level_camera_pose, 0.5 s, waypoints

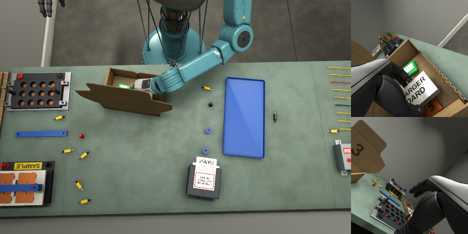R -461 815 635, -9 82 -57, -13 -57 -81, 96, tips 15 -12 123, 21 105 124, 4 107 125. L -122 960 347, -4 100 0, 99 4 -10, 50, tips 15 -12 124, 21 -77 125, 4 -77 125. Base. Camera 1007, 0 97 24, 100 0 0
R385704409491582443487443419096t500500500i500500500m500500500 L470740337496600500599504490050t500500500i500500500m500500500 B500500500

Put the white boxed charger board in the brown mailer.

R385704409491582444487443419096 L470743337497600500599503490043t500498500i500501500
